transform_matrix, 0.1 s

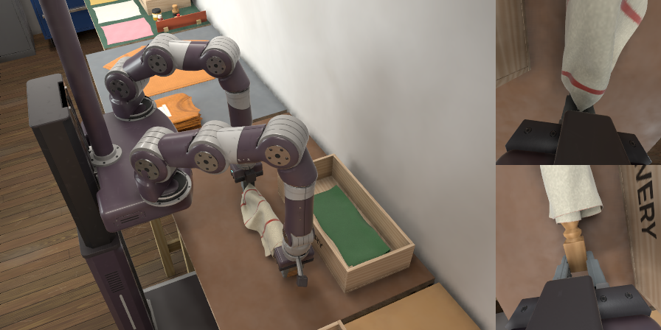R 327 -359 839, 2 23 -97, 100 -7 0, 31. L 339 -10 830, 1 0 -100, -100 2 -1, 9. Base. Camera -11 -1060 1923, 24 71 -66, 93 -37 -6
right matrix: 0.064 0.998 0.020 0.327 0.971 -0.067 0.231 -0.359 0.232 0.004 -0.973 0.839; gripper: 0.031
left matrix: -0.023 -1.000 0.006 0.339 -1.000 0.023 0.002 -0.010 -0.002 -0.006 -1.000 0.830; gripper: 0.009
base: 0.000 0.000 0.000

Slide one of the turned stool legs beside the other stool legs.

right matrix: 0.063 0.998 0.021 0.326 0.968 -0.066 0.241 -0.358 0.241 0.005 -0.970 0.840; gripper: 0.027
left matrix: -0.023 -1.000 0.007 0.339 -1.000 0.023 0.002 -0.010 -0.002 -0.007 -1.000 0.830; gripper: 0.007
